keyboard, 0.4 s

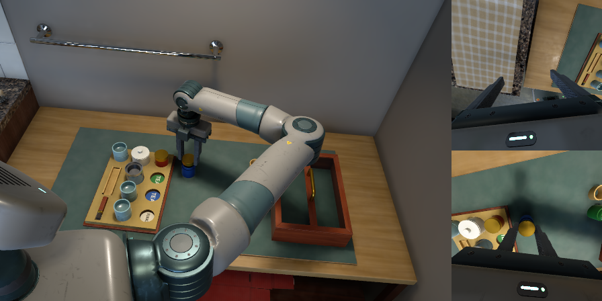R -49 930 827, 0 100 0, 93 0 -38, 45. L -677 735 720, 0 100 0, 96 0 27, 128. Base. Camera 1015, 6 73 68, 100 -8 0

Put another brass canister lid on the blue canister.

R> f8 x10
